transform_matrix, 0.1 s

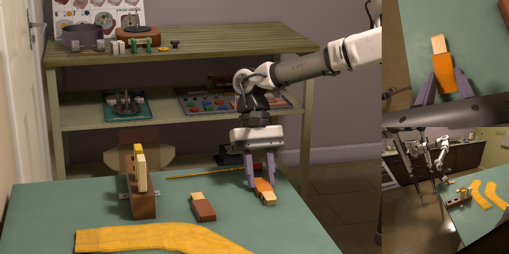R 643 231 857, 0 47 -88, 100 0 0, 34. Base. Camera 984 1383 1445, -15 -92 -36, -99 17 -2
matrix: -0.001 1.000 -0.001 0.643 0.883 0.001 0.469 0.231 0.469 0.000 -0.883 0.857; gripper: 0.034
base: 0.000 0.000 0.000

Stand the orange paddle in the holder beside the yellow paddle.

matrix: -0.047 0.998 0.032 0.644 0.890 0.028 0.454 0.228 0.453 0.050 -0.890 0.868; gripper: 0.024
